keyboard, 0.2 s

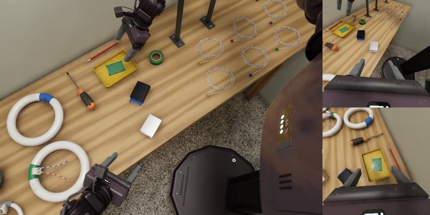R -138 745 519, -54 81 -22, -38 0 93, 90. L -101 708 96, 36 67 65, 88 0 -48, 68. Camera 866, 0 93 36, 100 0 0

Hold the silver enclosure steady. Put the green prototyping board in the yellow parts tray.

R> d1 r5 w1
